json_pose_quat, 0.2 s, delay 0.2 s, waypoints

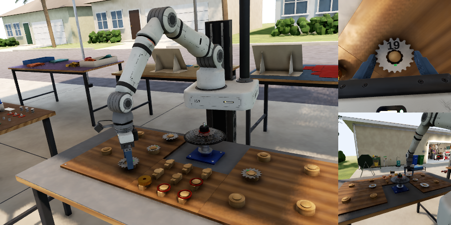R 668 -156 31, 0 0 -100, -78 -63 0, 79. Base. Camera 1446 383 514, -86 -40 -32, -39 92 -9
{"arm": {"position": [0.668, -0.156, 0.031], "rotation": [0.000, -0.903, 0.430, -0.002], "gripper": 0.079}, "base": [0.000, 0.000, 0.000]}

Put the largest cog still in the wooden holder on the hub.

{"arm": {"position": [0.653, -0.134, 0.088], "rotation": [0.000, -0.923, 0.384, -0.002], "gripper": 0.069}}
